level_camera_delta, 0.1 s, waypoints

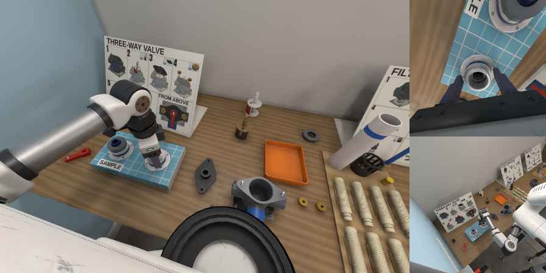R -159 446 284, -1 100 0, -38 0 92, 66. Base. Camera 1333, 0 78 63, 100 0 0

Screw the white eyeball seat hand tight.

R500499500501418500500 B499500500
